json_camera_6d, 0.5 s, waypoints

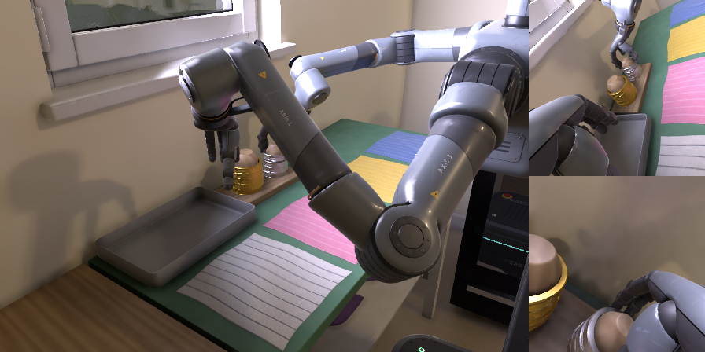R 33 -72 1246, -2 91 41, -74 -29 60, 65, tips 16 6 123, 27 87 125, 6 88 125, -14 43 56. L -66 -14 821, 3 90 44, 5 43 -90, 96, tips 17 13 122, 29 -106 123, 6 -107 125, -18 -107 121. Base. Camera 1344, -3 -90 -43
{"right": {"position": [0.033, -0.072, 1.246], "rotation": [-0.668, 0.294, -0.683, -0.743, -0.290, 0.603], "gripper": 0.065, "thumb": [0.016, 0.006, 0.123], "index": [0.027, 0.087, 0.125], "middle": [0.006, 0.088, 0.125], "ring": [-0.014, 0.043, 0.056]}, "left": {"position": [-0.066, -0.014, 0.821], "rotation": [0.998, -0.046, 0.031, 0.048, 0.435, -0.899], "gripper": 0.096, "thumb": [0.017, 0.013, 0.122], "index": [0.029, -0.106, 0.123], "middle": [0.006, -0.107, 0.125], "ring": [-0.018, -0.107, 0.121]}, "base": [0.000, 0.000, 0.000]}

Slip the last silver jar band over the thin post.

{"right": {"position": [0.033, -0.067, 1.247], "rotation": [-0.676, 0.290, -0.677, -0.737, -0.286, 0.613], "gripper": 0.069, "thumb": [0.016, 0.003, 0.123], "index": [0.027, 0.090, 0.124], "middle": [0.006, 0.091, 0.125], "ring": [-0.013, 0.043, 0.056]}, "left": {"position": [-0.066, -0.014, 0.820], "rotation": [0.998, -0.046, 0.031, 0.047, 0.435, -0.899], "gripper": 0.096, "thumb": [0.017, 0.013, 0.122], "index": [0.029, -0.106, 0.123], "middle": [0.006, -0.107, 0.125], "ring": [-0.018, -0.107, 0.121]}, "base": [0.000, 0.000, 0.000]}
